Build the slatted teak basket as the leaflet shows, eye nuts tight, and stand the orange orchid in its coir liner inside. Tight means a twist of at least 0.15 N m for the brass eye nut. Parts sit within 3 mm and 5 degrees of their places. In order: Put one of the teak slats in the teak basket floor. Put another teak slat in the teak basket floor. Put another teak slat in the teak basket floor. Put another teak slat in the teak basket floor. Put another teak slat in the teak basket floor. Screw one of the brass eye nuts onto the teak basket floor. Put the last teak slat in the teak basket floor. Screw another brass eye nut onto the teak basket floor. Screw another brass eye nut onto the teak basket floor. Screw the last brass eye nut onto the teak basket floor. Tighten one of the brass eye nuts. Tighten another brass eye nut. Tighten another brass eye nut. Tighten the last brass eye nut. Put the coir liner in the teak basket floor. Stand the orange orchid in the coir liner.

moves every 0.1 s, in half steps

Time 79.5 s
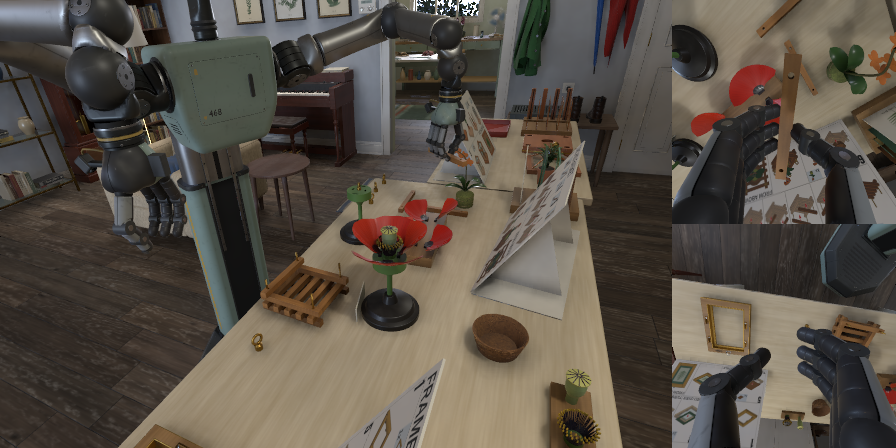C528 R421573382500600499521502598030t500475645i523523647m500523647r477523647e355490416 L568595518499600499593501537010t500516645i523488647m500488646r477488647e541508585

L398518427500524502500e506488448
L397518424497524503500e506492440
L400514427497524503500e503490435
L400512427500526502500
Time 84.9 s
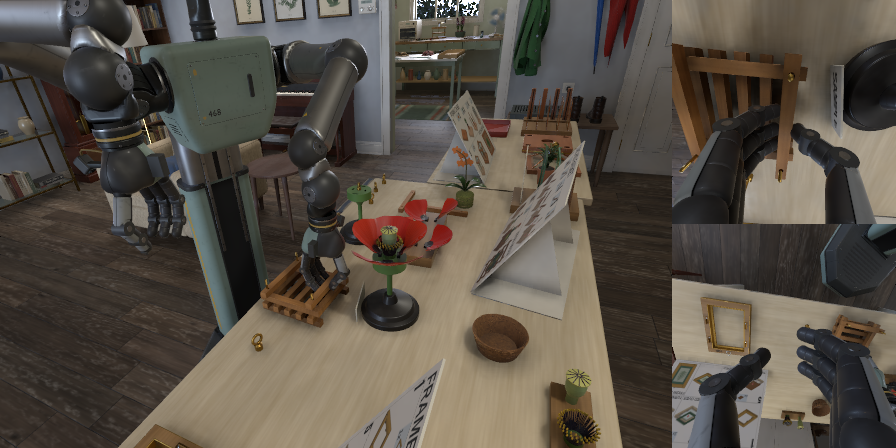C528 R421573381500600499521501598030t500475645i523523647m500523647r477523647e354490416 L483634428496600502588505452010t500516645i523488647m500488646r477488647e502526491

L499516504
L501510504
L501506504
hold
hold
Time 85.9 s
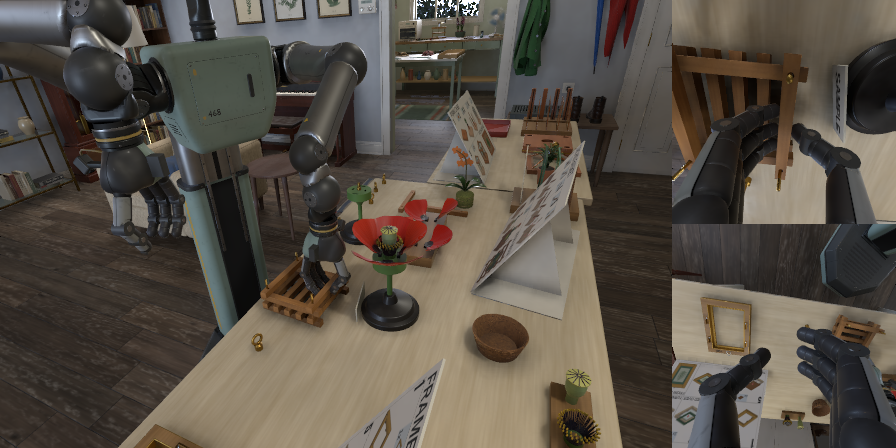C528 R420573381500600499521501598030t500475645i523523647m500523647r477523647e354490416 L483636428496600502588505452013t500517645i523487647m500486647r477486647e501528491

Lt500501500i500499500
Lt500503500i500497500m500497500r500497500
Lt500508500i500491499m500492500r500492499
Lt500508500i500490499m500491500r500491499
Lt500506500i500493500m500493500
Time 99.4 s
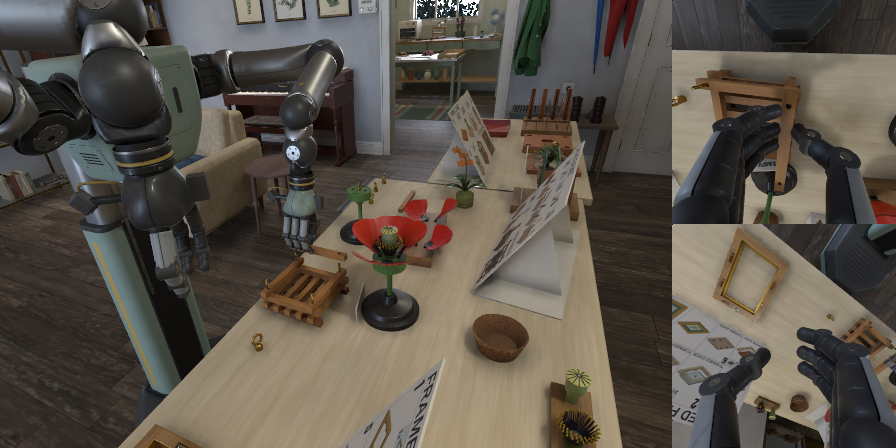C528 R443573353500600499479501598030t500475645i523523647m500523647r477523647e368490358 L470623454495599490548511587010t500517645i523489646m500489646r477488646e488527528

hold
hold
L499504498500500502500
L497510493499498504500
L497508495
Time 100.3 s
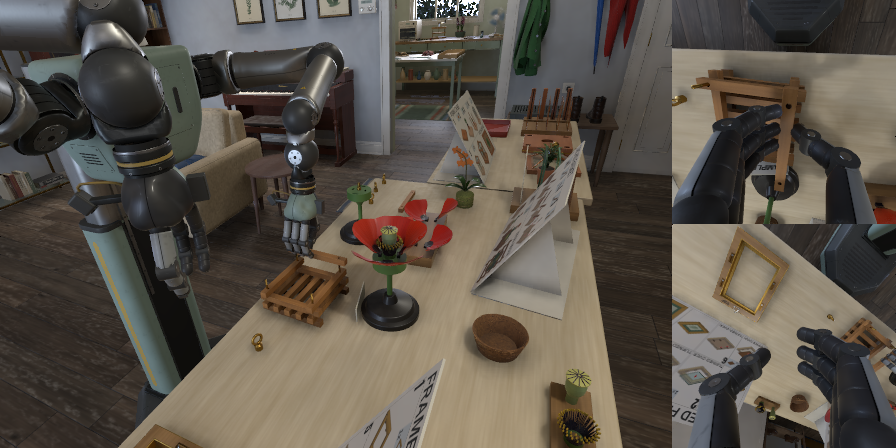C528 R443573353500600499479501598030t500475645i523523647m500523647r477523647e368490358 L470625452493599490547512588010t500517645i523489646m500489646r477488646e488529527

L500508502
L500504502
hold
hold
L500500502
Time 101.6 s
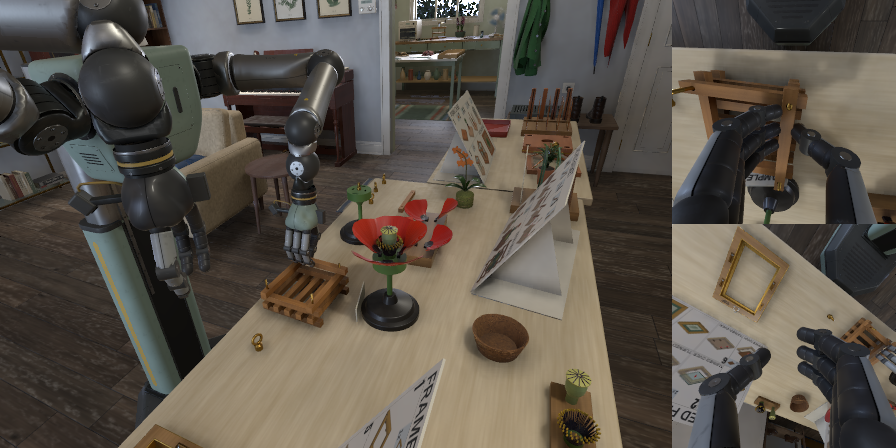C528 R443573353500600499479501598030t500475645i523523647m500523647r477523647e368490358 L470631452493599490547512588010t500517645i523489646m500489646r477488646e488533527

hold
hold
L499498504t500493497i500503499m500504498r500503499
L501496506t500501500i500501500m500501500r500501500
Li500499500m500499500r500499500
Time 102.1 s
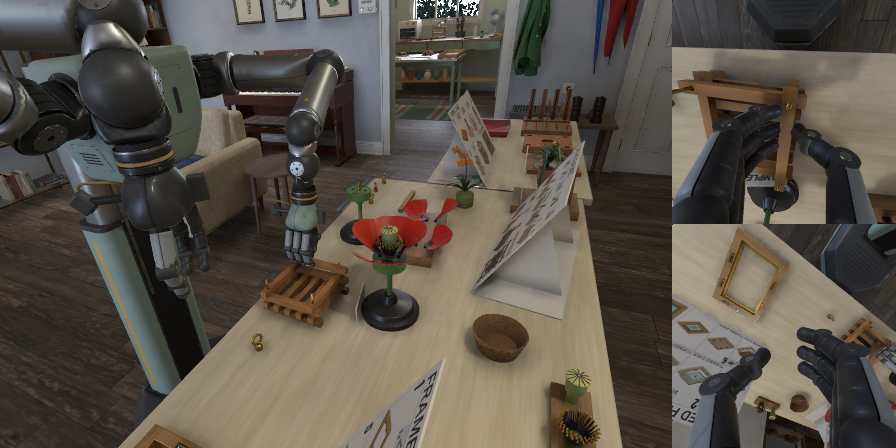C528 R443573353500600499479501598030t500475645i523523647m500523647r477523647e368490358 L470631453493599490547512588011t500517645i523489646m500489646r477488646e488533527

hold
Lt500501500i500499500m500499500r500499500
Li500498500m500499500r500499500
Lt500505500i500495500m500495500r500494500
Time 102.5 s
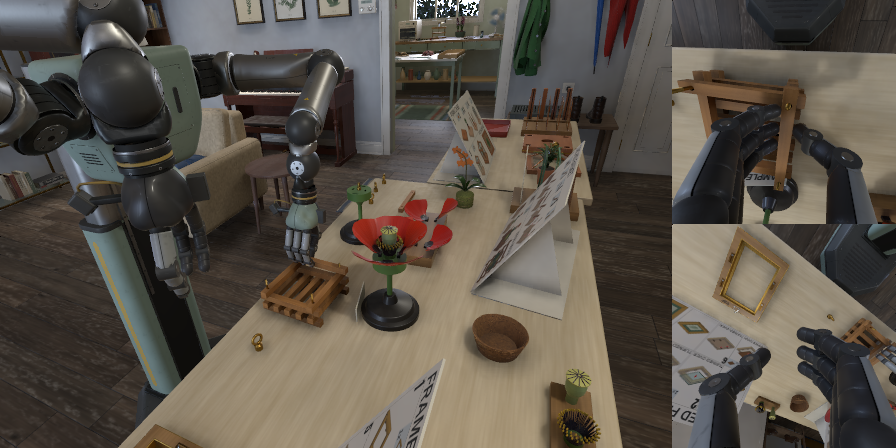C528 R443573353500600499479501598030t500475645i523523647m500523647r477523647e368490358 L470631453493599490547512588014t500519645i523488647m500487647r477487647e488533527

Lt500508500i500490500m500490500r500491500
Lt500507500
Lt500503500
R499500504t500501500i500498500m500498500r500498500 L498496501r500497500
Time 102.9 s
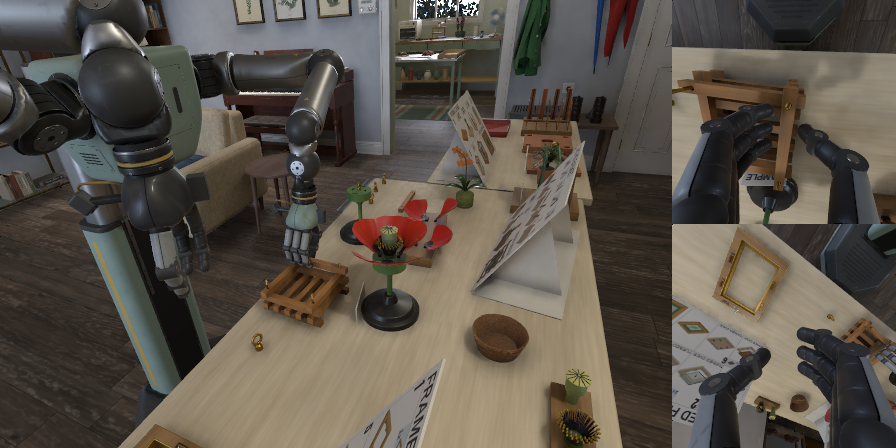C528 R443573353500600499479501598030t500475645i523523647m500523647r477523647e368490358 L470631453493599490547512588030t500526645i523479647m500478647r477479647e488533527

R499508512502496500500m500499500r500499500 L500484502
R500522525502490500500t500506499i500496499m500497499r500497499 L501466504i500499500e501474504
R504546544504482501500t500499500i500499500m500499500r500500501 L510438517500496500500
R506566561508474502500t500504499i500497499m500497499r500498499 L521416534500490498500
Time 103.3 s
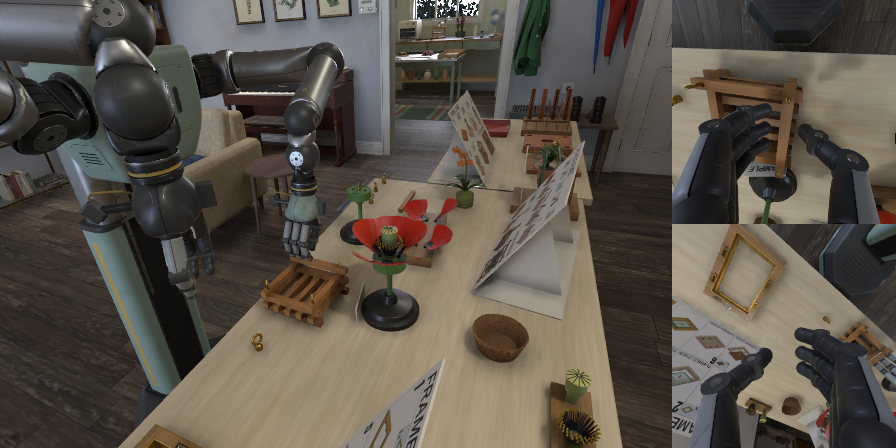C528 R443577357500600500474500597026t500477644i523521647m500521646r477521646e370492357 L471626453493599490546512588030t500525645i523477647m500477647r477477647e488528529

R508578572510470502500t500499500i500501500m500501500r500500501 L538416558502484499500e498440561
R508586580509468504500m500501500 L552422576504478499500e493430574
R507590582509466504500t500499501e554544496 L560428586504474499500e485432581
R508590580509466504500e560550498 L563432589504472499500e479436579
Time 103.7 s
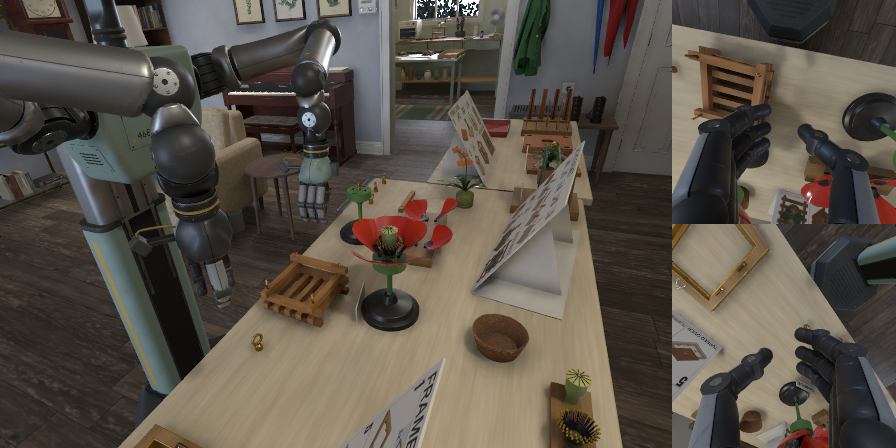C528 R445597374495600507450491586026t500477644i523521646m500521646r477521647e379499356 L482607469497600491532510594030t500525645i523477647m500477647r477477647e487514545

R507588576509466504500e563554503 L561438589504472499500e476450575
R507588574509468504500e566562507 L559438588506474499500e472450567
R506592569509470506500 L563438591506472499500e469454562
R506590561507474504500 L563438589506472499500e467454554
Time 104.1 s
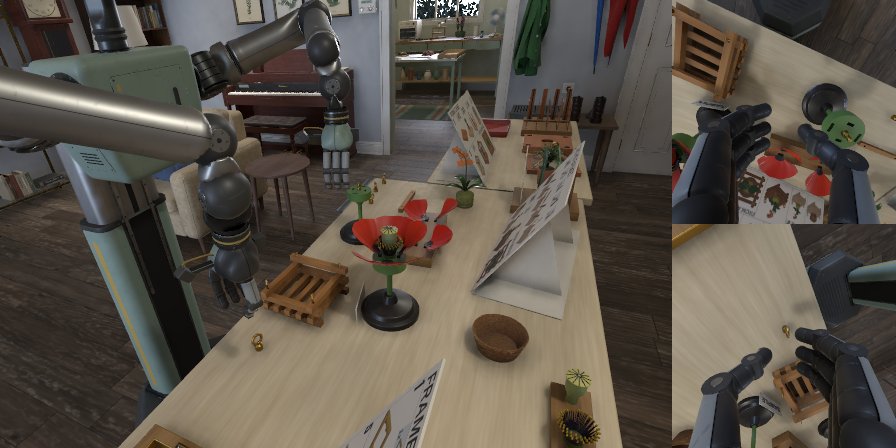C528 R447618390488599512432483571026t500477645i523521646m500521646r477521647e393511358 L495593488499600493512507599030t500525645i523477647m500477647r477477647e480503562

R504580544505482503500 L561440589504472499500e468462548
R502570527503488503500 L561438589504472499500e471470543
R499548512e521536507 L558440586506474499500e471464528
R497528503e505532497 L557442581506476499500e475468517
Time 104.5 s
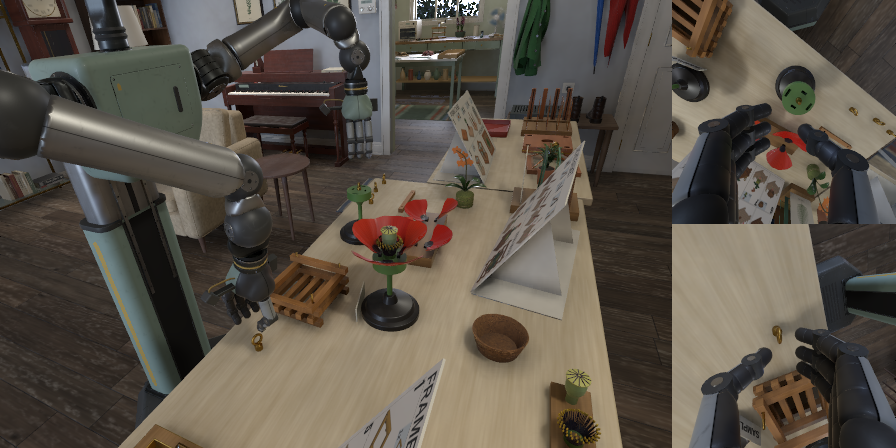C528 R448633397484598513425479563026t500477645i523521646m500521646r477521647e402520361 L509581507500600496491504600030t500525645i523477647m500477647r477477647e473495573

R499512498 L549448569506478499500e482474508
L538460556504482501500e484472498
L526472539504488499500e490476491
L515482524502492499500e496488491
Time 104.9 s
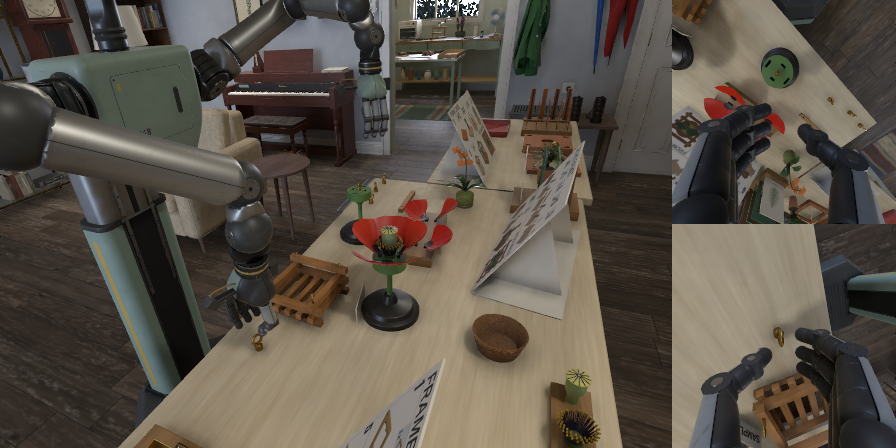C528 R448635397484598513425480563026t500477645i523521646m500521646r477521647e402522361 L518572519500600498478502598030t500525645i523477647m500477647r477477647e469490575

L506490510e502496492
hold
hold
hold
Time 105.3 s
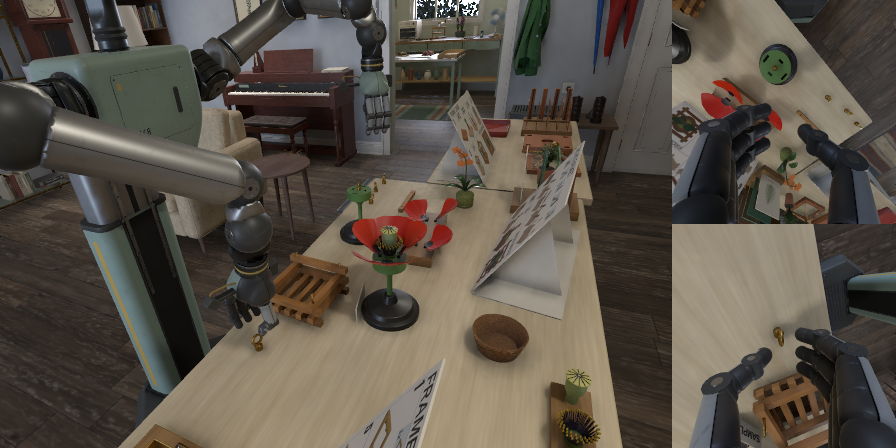C528 R448635397484598513425480563026t500477645i523521646m500521646r477521647e402522361 L519571521500600499476501597030t500525645i523477647m500477647r477477647e468489575

hold
L498498501
R496502501
R496508501
R496520501500504498500
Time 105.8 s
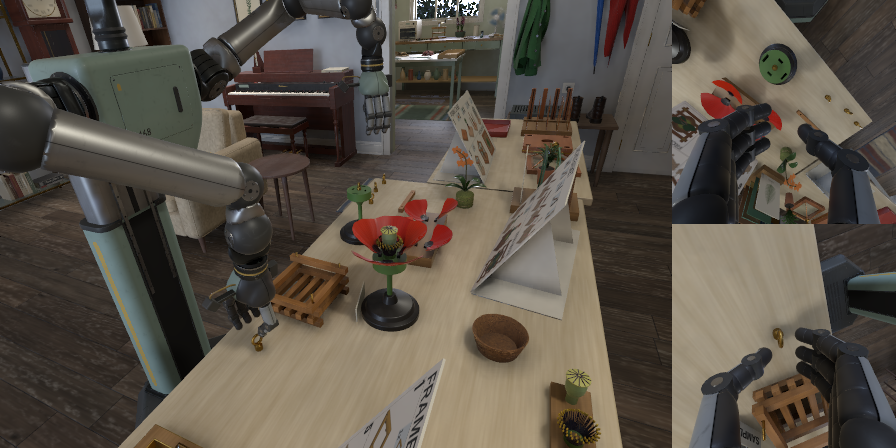C528 R447636397485598513425480564026t500477645i523521646m500521646r477521647e402523360 L519571521500600499476501597030t500525645i523477647m500477647r477477647e468489575

R496532501499506498500
R496538501498506500500
R496534501500504500500
R498526500t500504500i500497500m500498500r500495499
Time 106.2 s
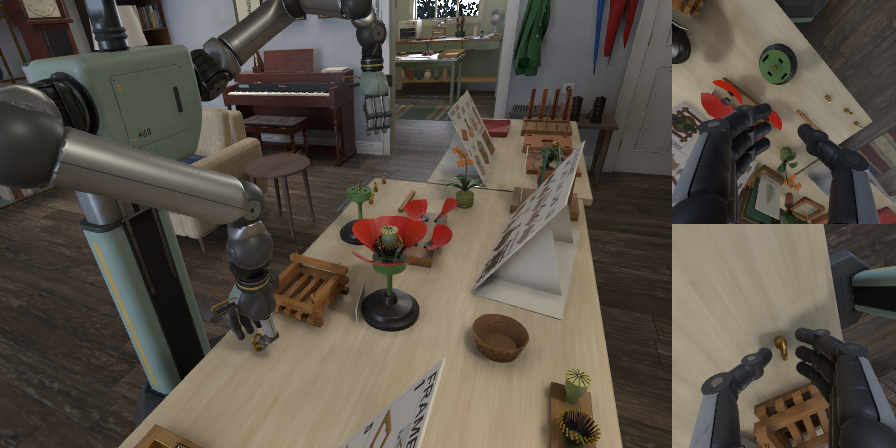C528 R447644398486598513428480566026t500477645i523521646m500521646r477521647e402528361 L519571521500600499476501597030t500525645i523477647m500477647r477477647e468489575

R498518500t500505500i500496500m500496500r500494499
R498508500t500505500r500494500
R498502500t500505500i500495500m500496500r500495500
Rt500505500i500496500m500496500r500495500
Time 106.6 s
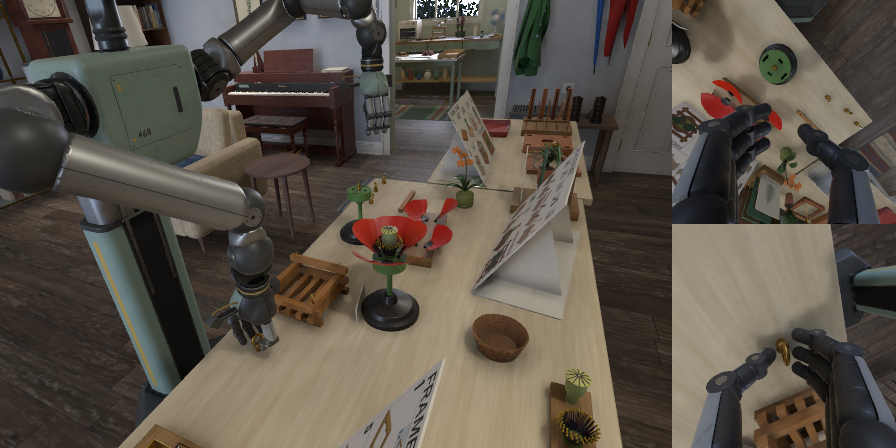C528 R447646397486598513428481566018t500482645i523517646m500517646r477515647e403529361 L519571521500600499476501597030t500525645i523477647m500477647r477477647e468489575

Rt500505500i500496500m500496500r500495500
Rt500505500i500495500m500496500r500495500
Rt500505500m500496500r500495500
Rt500505500i500495500m500496500r500495500
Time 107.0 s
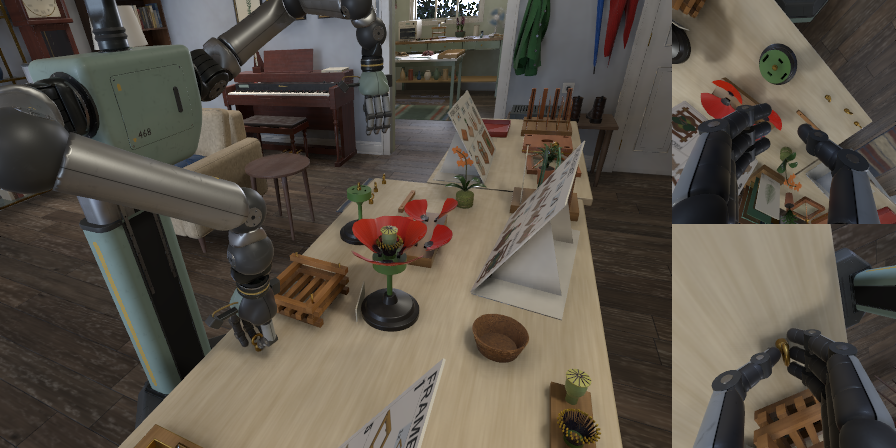C528 R447646397486598513428481566007t500488645i523512646m500512646r477509647e403529361 L519571521500600499476501597030t500525645i523477647m500477647r477477647e468489575

Rt500505500i500495500m500496500r500495500
Rt500505500i500495500m500496500r500495500
Rt500505500i500495500m500496500r500497500
Ri500496500m500496500
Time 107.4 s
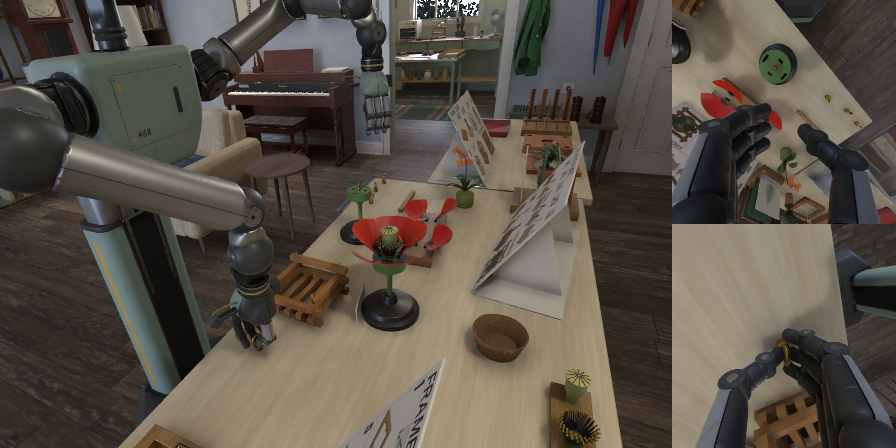C528 R447646397486598513428481566000t500492645i523506647m500509646r477505647e403529361 L519571521500600499476501597030t500525645i523477647m500477647r477477647e468489575

Ri500497500m500496500
Rt500503498i500499499m500499499r500498499
R498496501t500504498i500499499m500498499r500497499 L498500501500498500500
R498482501t500506497i500498499m500498499r500496499 L503510507500494500500
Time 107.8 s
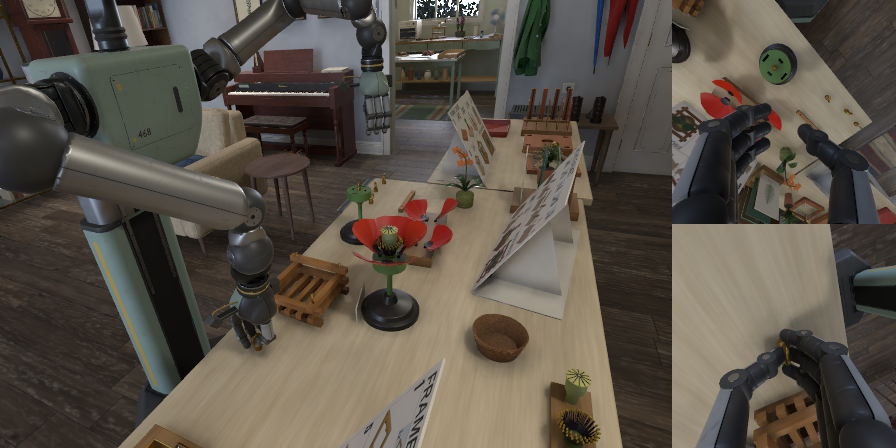C528 R447645398486598513428481566000t500495644i523504646m500508646r477503646e403529361 L519571521500600499475501597030t500525645i523477647m500477647r477477647e468489575

R498464500t500506498m500497499 L510522517500490500500
R498434500t500506498r500497499 L523542532500480500500
R497408497t500506497i500498499m500496498e482446496 L535560545500472500500
R496392483499504498500t500506497i500498499m500495498r500497499e471436493 L542574557500466500500
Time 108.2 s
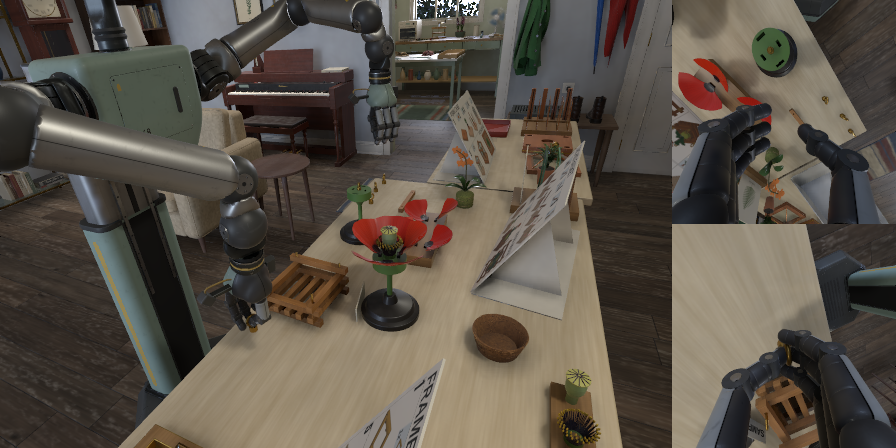C528 R447629397486598513428481567000t500497644i523502645m500508647r477500645e399521359 L526582528499600499459501591030t500525645i523477647m500477647r477477647e471495577

R494392466497508497500t500507497i500497499m500494498 L543580562500462498500
R490398446495514497500t500507497 L543580560500460498500
R490402430493516494500t500507496r500498499 L545582560500460498500
R489410425493518494500t500507496i500498499m500492497r500498499 L544580558500462498500e523560497
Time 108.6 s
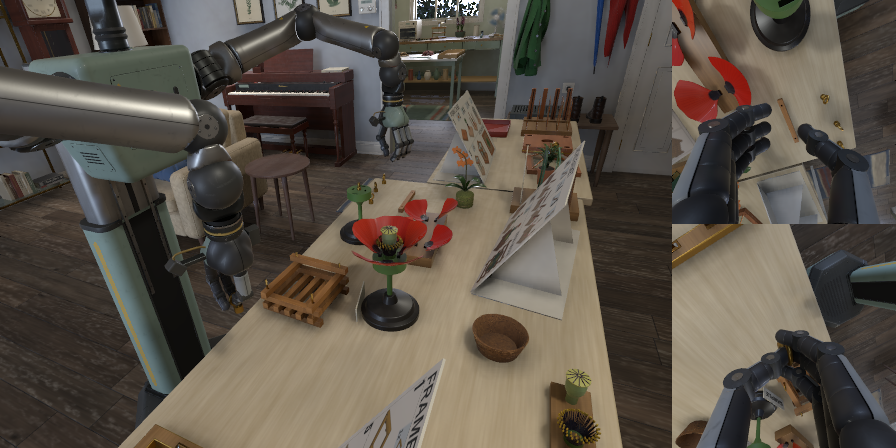C528 R446610386491599510434486574000t500499643i523500644m500508647r477498645e387510355 L535598540499600499437501578030t500525645i523477647m500477647r477477647e474505578

R487410423493518494500t500508496i500498499m500491497r500497499 L543580560500462498500e526570494
R488410419491520494500t500508496i500498499m500491496e451458497 L545584560500462498500e523570489
R489412423491518496500i500498499m500490496r500498499e461448507 L544584558500464498500e523568481
R491414424491518496500t500509495e467450511 L539584552500468498500e522568474
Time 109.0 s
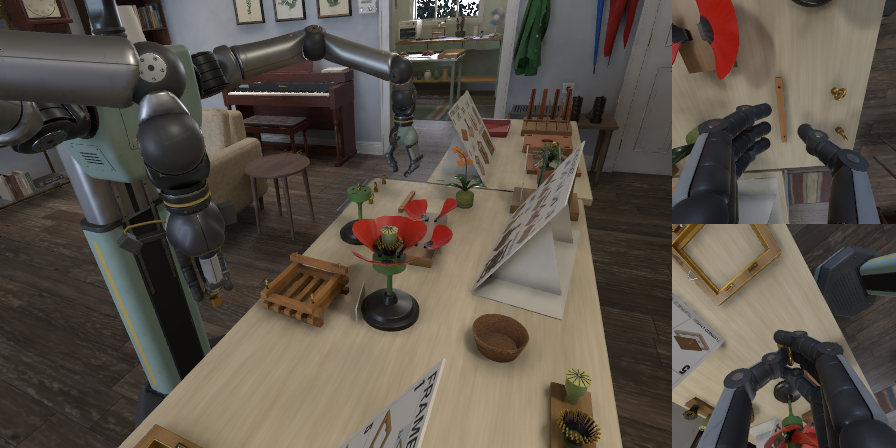C528 R444588367497600505446494584000t500500643i523498643m500508647r477495644e374501354 L546619554499600499416500554030t500525645i523477647m500477647r477477647e479520577

R490418428491518496500e472452516 L533582545500472498500e521570470
R490432438493514496500i500499500e482456516 L520572527500480498500e516560475
R491444451492512498500e490468514 L511560515500490498500
R493462468494508499500e500484508 L503540505500496498500
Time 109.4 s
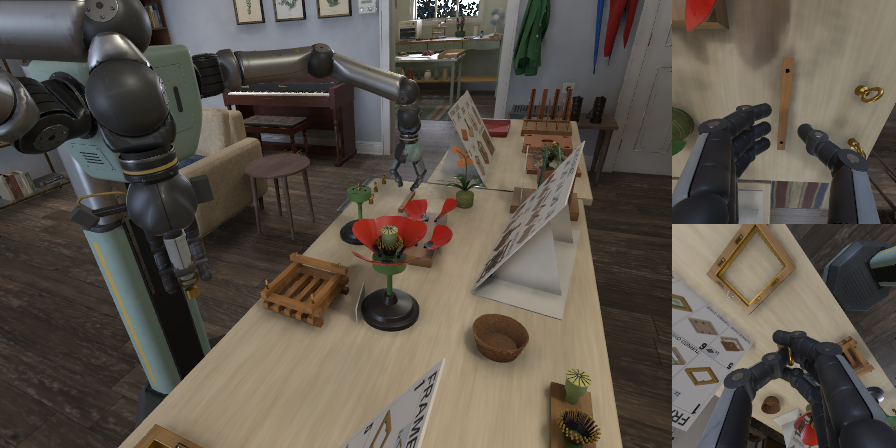C528 R442574354500600499455501589000t500500643i523497643m500508647r477494643e368492356 L551634560499600499410500544030t500525645i523477647m500477647r477477647e482532572

R494478480496504499500e503492505 L500524502
R496490491498502500500 L498508500
hold
hold
hold
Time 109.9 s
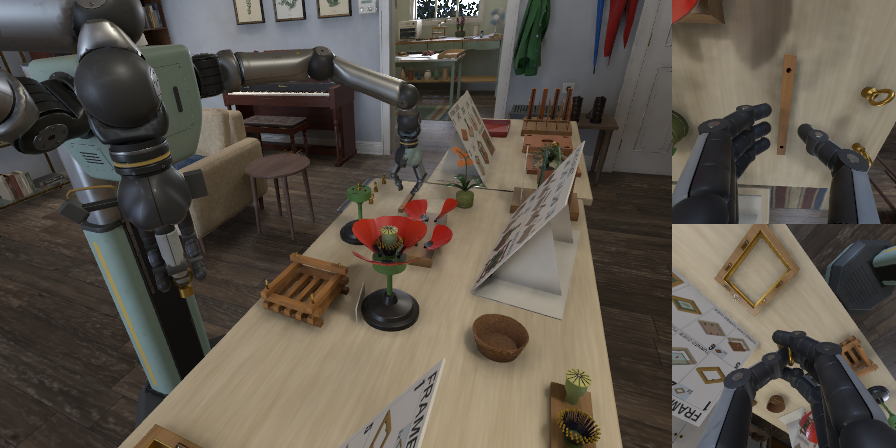C528 R442572353500600498456502590000t500500643i523497643m500508647r477494643e367491357 L551636560500600499410500543030t500525645i523477647m500477647r477477647e483534571

hold
hold
L497496497
L495496497
hold
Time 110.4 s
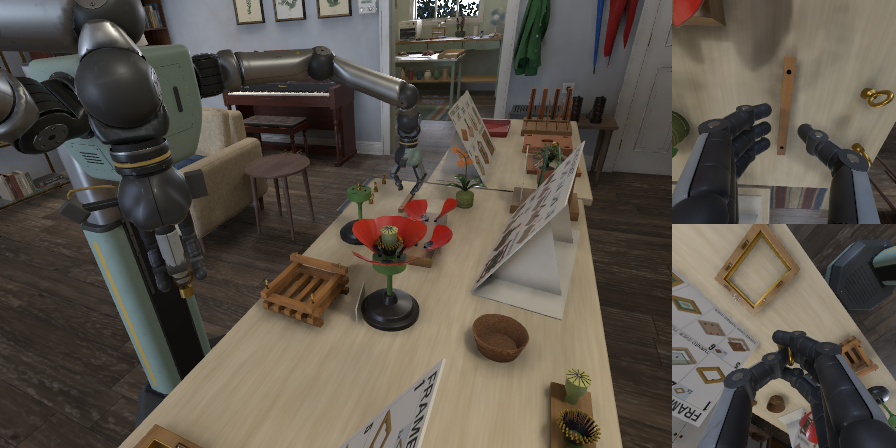C528 R442573353500600498456502590000t500500643i523497643m500508647r477494643e367491357 L551636560500600499410500543030t500525645i523477647m500477647r477477647e483534571

hold
L498498500
L498504500
L496514499
L496526499
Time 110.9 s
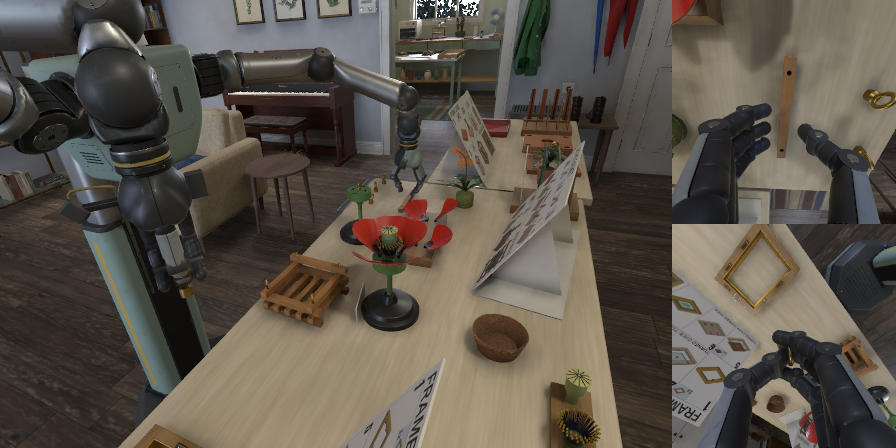C528 R442573353500600498456502590000t500500643i523497643m500508647r477494643e368491357 L551637559500600499410500543030t500525645i523477647m500477647r477477647e483535571

L494536499
L496536499
Rt500508496m500489495 L496532501t500498500i500502500m500502500r500502500
L498522501t500495500i500505500m500506500r500505500
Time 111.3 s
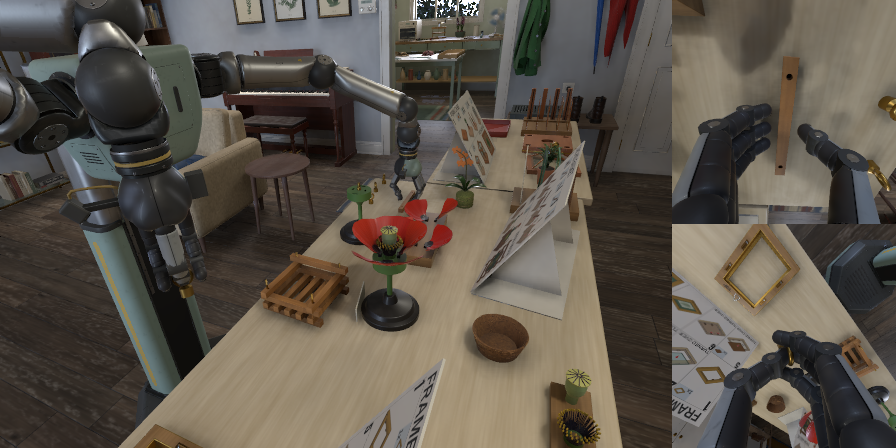C528 R442573353500600498456502590000t500500643i523497643m500508647r477494643e368491357 L550646559500600499410500543029t500525645i523478647m500478647r477478647e483540569

L498512500t500495500
L496504499t500495500i500505500m500506500r500505500
Lt500495500i500505500m500506500r500505500
L498498501500502500500t500495500i500505500m500505500r500505500
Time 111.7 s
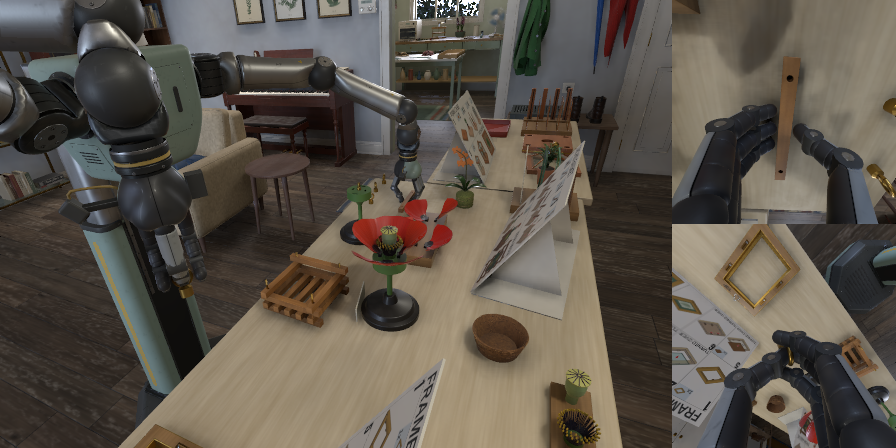C528 R442573353500600498456502590000t500500643i523497643m500508647r477494643e367491357 L550647559500600499410500543017t500519645i523484647m500485647r477483647e483541568

Lt500495500i500505500m500506500r500505500
Lt500495500i500505500m500506500r500505500
Lt500499500i500505500m500501500r500505500
Li500501500r500502500
L496500501t500493497i500503499m500504498r500502499
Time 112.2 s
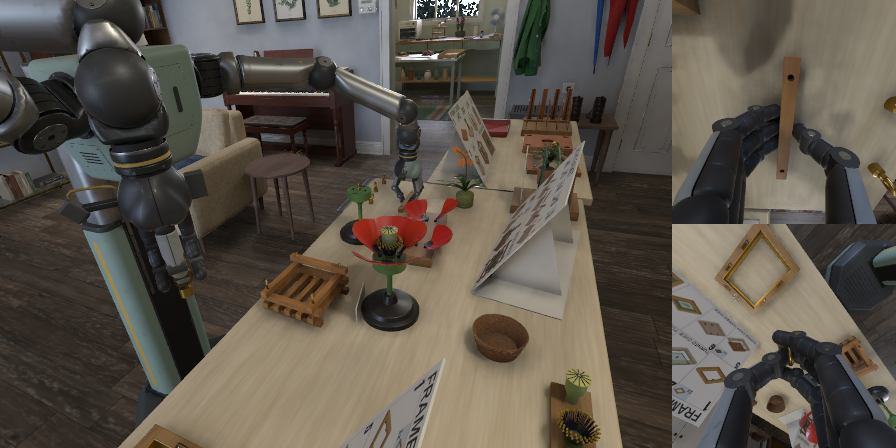C528 R442573352500600498456502590000t500500643i523497643m500508647r477494643e367491357 L551647559500600499410500544013t500518646i523487647m500487647r477488647e484541568

Lt500487494i500505497m500507497r500504497
Lt500483493i500508497m500510497r500507497
Li500508497m500509497
hold
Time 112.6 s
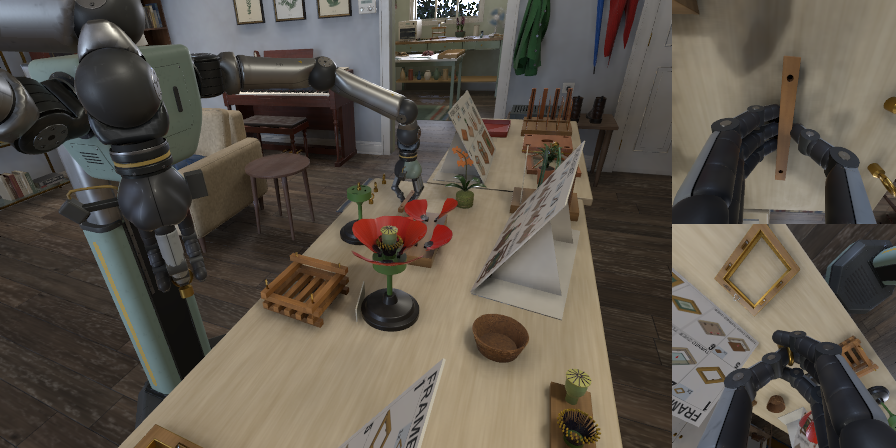C528 R442573352500600498456502590000t500500643i523497643m500508647r477494643e368491357 L551647559500600499410500544010t500515645i523488647m500488647r477487646e484541568

L496496499r500508497
L496484499
L496464499
L486434490498508500500
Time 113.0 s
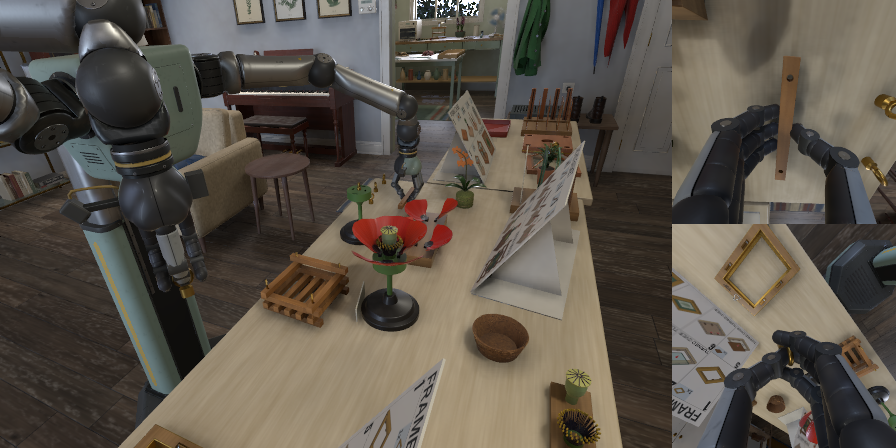C528 R442573353500600498456502590000t500500643i523497643m500508647r477494643e368491357 L550642559500600499411500545010t500515645i523488647m500488647r477487647e483539570

L472410481498516500500
L454400469500526500500e478434548
L442398459500534500500e472434547
L433402451500540500500
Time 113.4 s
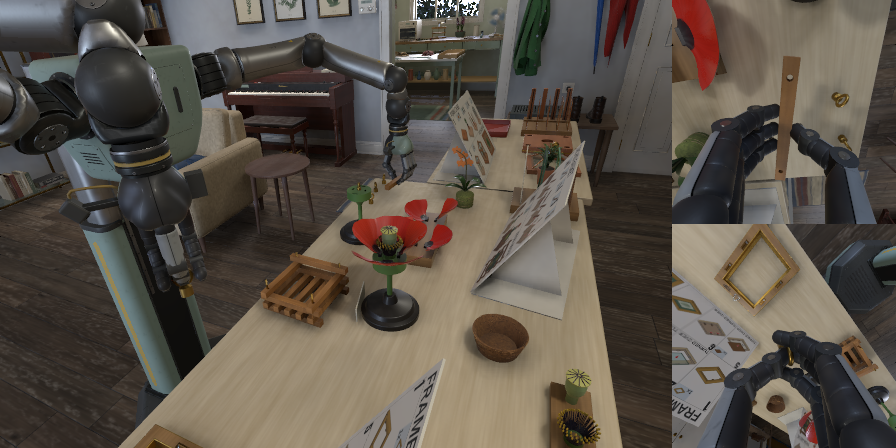C528 R442573353500600498456502590000t500500643i523497643m500508647r477494643e367491357 L540621552501600498422502563010t500515645i523488647m500488647r477487647e477525582

L431408451500542500500
L432410447500542502500
L429414442500542502500
L428422430500540502500e492458498
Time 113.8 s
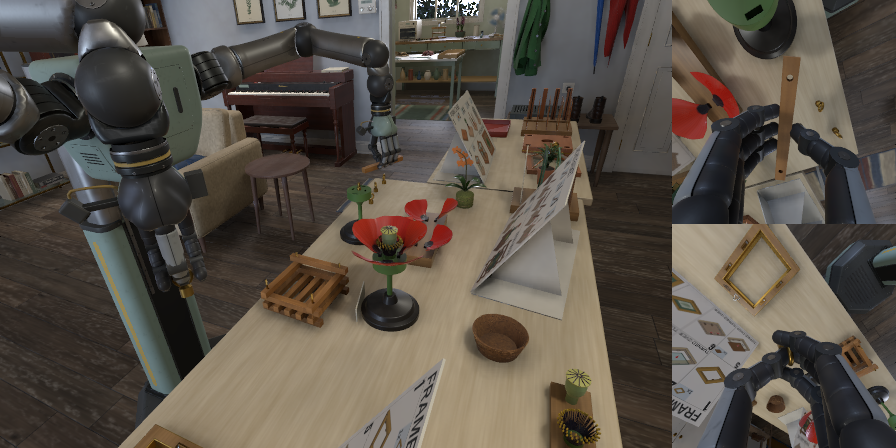C528 R442572353500600498456502590000t500500643i523497643m500508647r477494643e368491357 L525602540502600498445503584010t500515645i523488647m500488647r477487647e472517589

L429434419500538502500e500450484
L433452410500534502500e508446465
L437466403500532502500e515454454
L448476416500524502500e517468455
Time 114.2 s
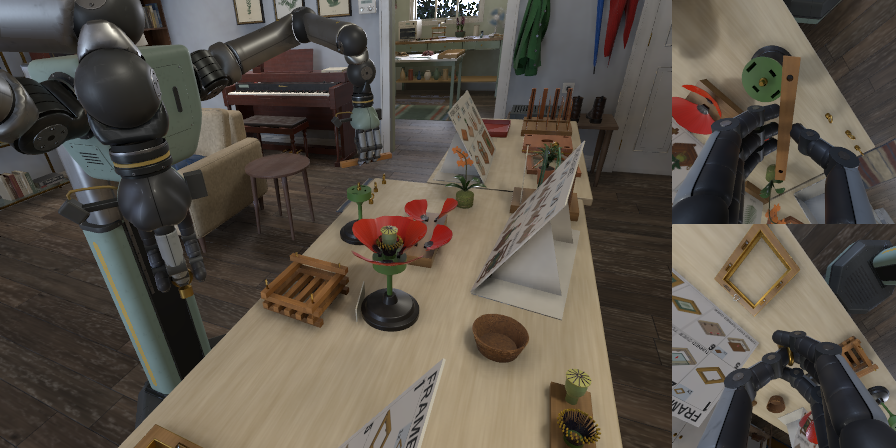C528 R442573352500600498456502590000t500500643i523497643m500508647r477494643e368491357 L511593521501600498468502595010t500515645i523488647m500488647r477487647e472507584

L458482433498518501500e514476460
L470488454498514501500
L480492473
L491496488500504500500
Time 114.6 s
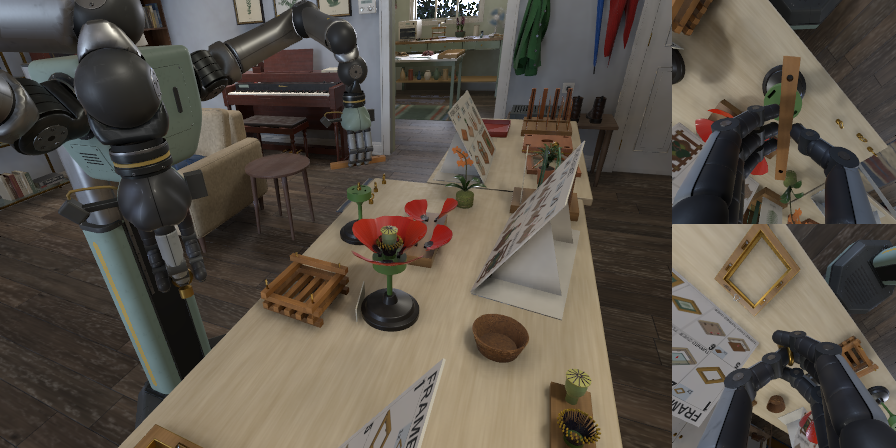C528 R442573352500600498456502590000t500500643i523497643m500508647r477494643e368491357 L506591512500600497475503597010t500515645i523488647m500488647r477487647e474503578

hold
Rt500507496m500488495r500499500
L498498501
B500499500
B503492500
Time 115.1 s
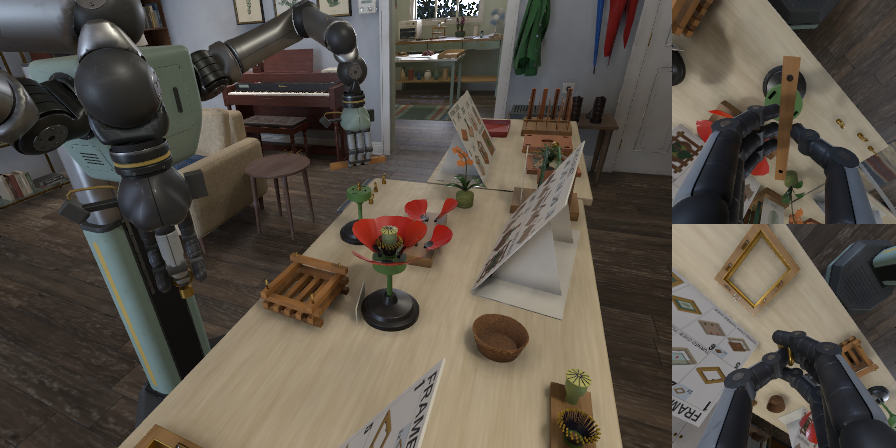C528 R442573352500600498456502590000t500500643i523497643m500508647r477494643e368491357 L506591511500600498476502597010t500515645i523488647m500488647r477487647e474503577

B509480500
R497502493 Lt500486495 B515467500
B519455499
B521449499
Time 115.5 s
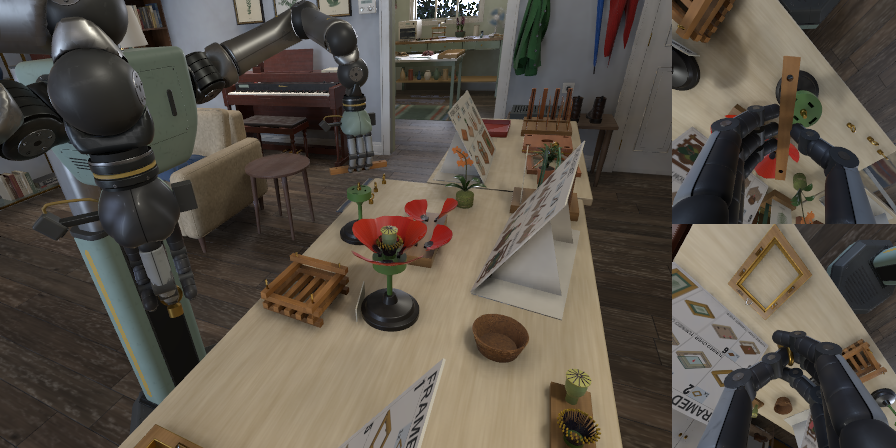C528 R442572339500600498456502590000t500500643i523497643m500508647r477494643e367491343 L506591498500600497476503597010t500515645i523488647m500488647r477488646e474503563

B523446499
B521450500
B518458500
B513469500
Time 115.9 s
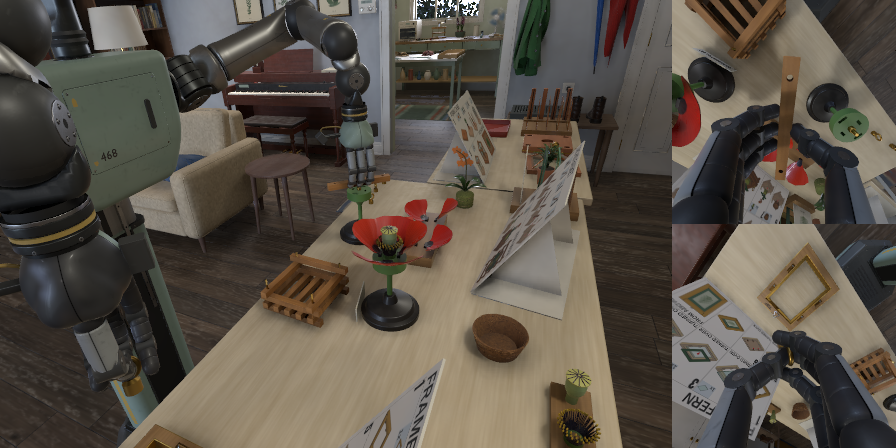C528 R441573313500600499456501590000t500500643i523497643m500508647r477494643e366491319 L505591473500600498476502597010t500515645i523488647m500488647r477488647e473503540

B508482500
hold
hold
hold
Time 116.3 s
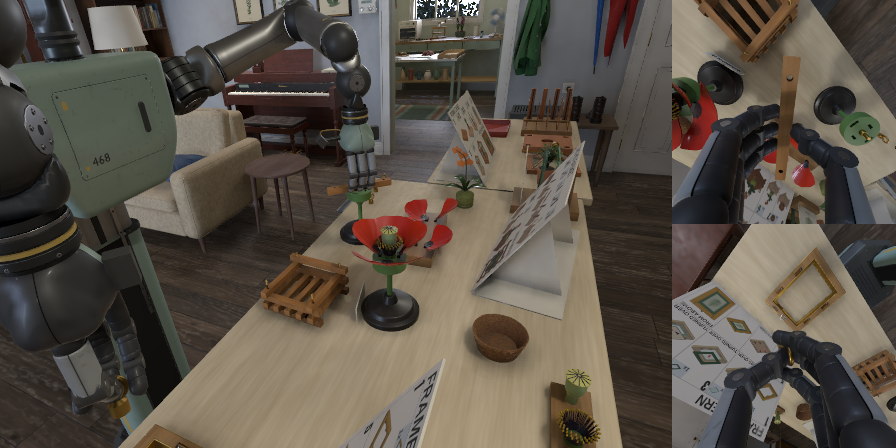C528 R441573309500600499456501590000t500500643i523497643m500508647r477494643e366491315 L505591468500600498476502597010t500515645i523488647m500488647r477488647e473503535

hold
L497498493500500500500
hold
hold
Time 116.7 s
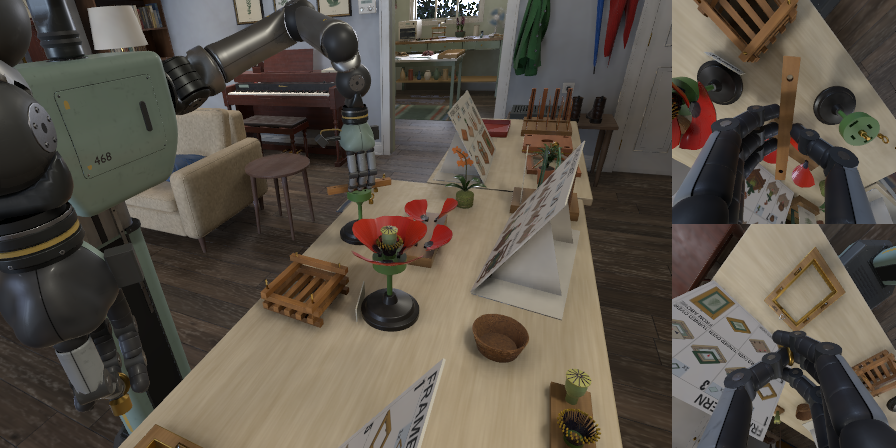C528 R441573310500600498456502590000t500500643i523497643m500508647r477494643e366491315 L505591469500600497476503597010t500515645i523488647m500488647r477488647e473503535

hold
hold
L487502495500504500500
L471508483500510500500
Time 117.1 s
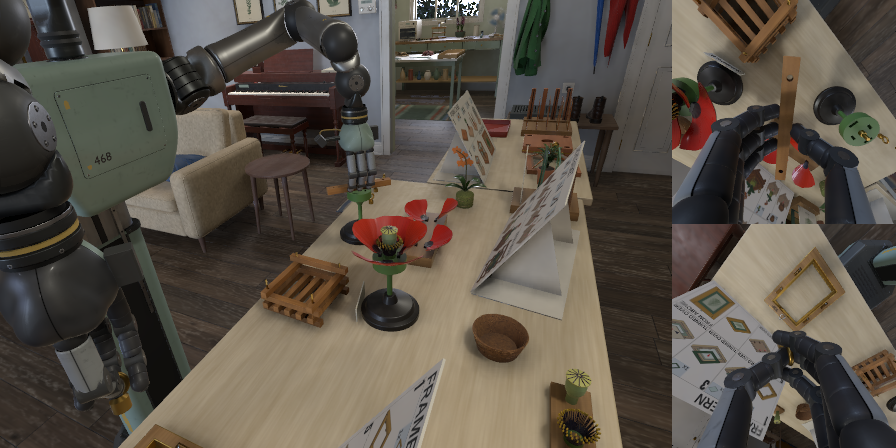C528 R441572310500600498456502590000t500500643i523497643m500508647r477494643e366491315 L504591468500600497477503597010t500515645i523488647m500488647r477488647e473503535

L447518465500518500500
L423526451500526500500
L409530441498532500500e518498457
L406532437498534500500e521496445
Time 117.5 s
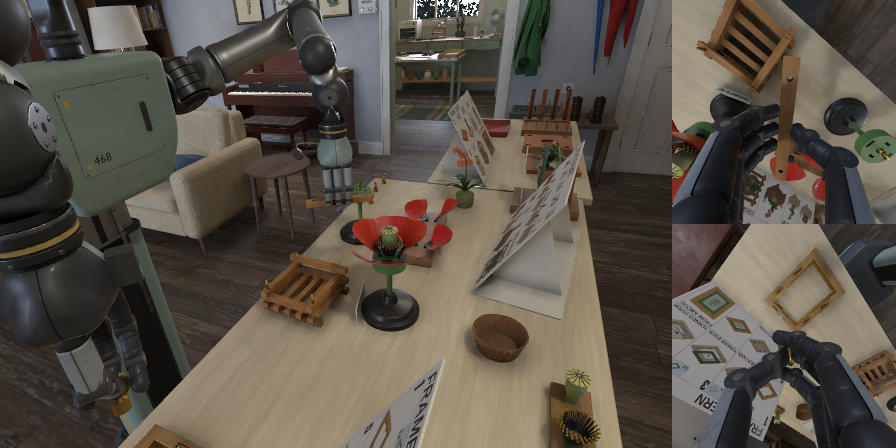C528 R441573310500600498456502590000t500500643i523497643m500508647r477494643e366491315 L490597459500600497495503600010t500515645i523488647m500488647r477488647e476503529

L407534431498536500500e526500426
L415536424498538501500e527504412
L428538413498540501500e527508395
L438542407498540500500e522514382
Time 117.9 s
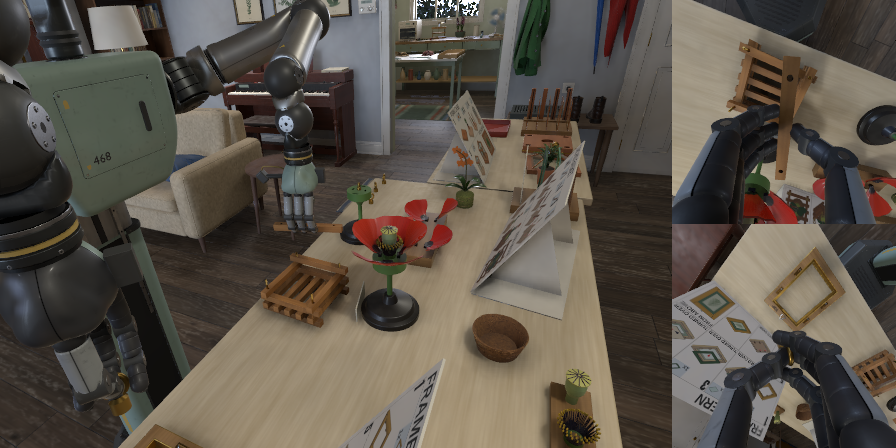C528 R441573310500600498456502590000t500500643i523497643m500508647r477494643e366491315 L472605442500600497524503597010t500515645i523488647m500488647r477488647e482503510

Rt500507497i500499500m500487494 L448546406498540500500e516522380
R498498501 L456550416498536501500e509528393
L467556439498526501500
L483558467498514500500
